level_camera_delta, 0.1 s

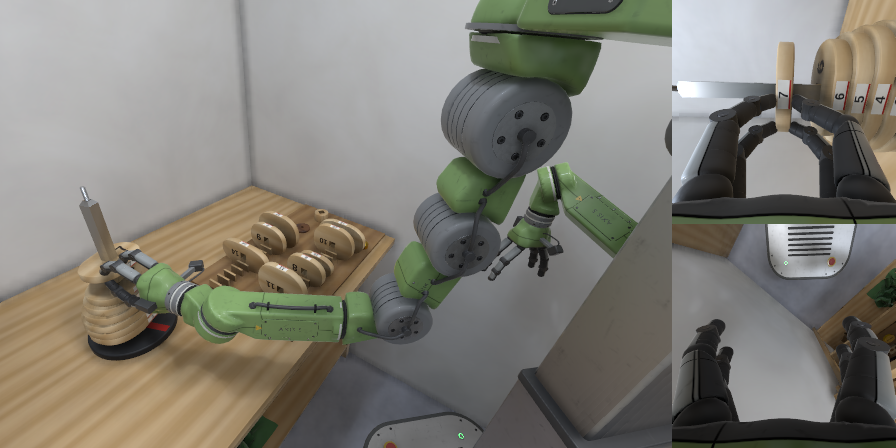R 510 506 640, 0 100 0, -98 0 -19, 126, tips 18 -74 147, 18 74 147, -18 74 147, -18 -74 147. L -393 439 470, -93 2 38, 2 100 0, 11, tips 18 13 145, 18 -14 145, -18 -14 145, -18 13 146. Base. Camera 637, 4 53 85, 100 -8 0

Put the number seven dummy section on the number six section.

R500500500 L500501500500500500489t500481491i500529485m500529485r500472485 B500500500
